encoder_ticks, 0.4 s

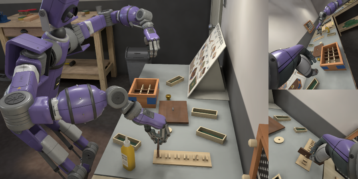R joints 99 71 -72 102 62 -50 32, 585 -332 940, 12 2 -99, 99 9 12, 0, tips 15 40 124, 23 55 125, 7 55 125, -10 40 60. L joints 135 77 -98 109 121 -56 -35, 478 237 1043, 8 -15 -99, -49 86 -17, 22, tips 15 -29 124, 24 -65 125, 6 -66 125, -10 -40 66. Torso joints 397. Base. Camera 688 -1031 1507, -22 86 -46, 98 21 -6
3169,2856,1230,3206,2755,1474,2416,0,15,40,124,23,55,125,7,55,125,-10,40,60,3585,2927,935,3293,3421,1415,1655,22,15,-29,124,24,-65,125,6,-66,125,-10,-40,66,397,0,0,2048

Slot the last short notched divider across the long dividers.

3173,2856,1233,3210,2760,1465,2412,0,17,58,117,22,47,122,6,47,121,-10,42,57,3585,2927,935,3293,3421,1414,1655,22,15,-29,124,23,-66,125,6,-65,125,-10,-41,66,397,0,0,2048
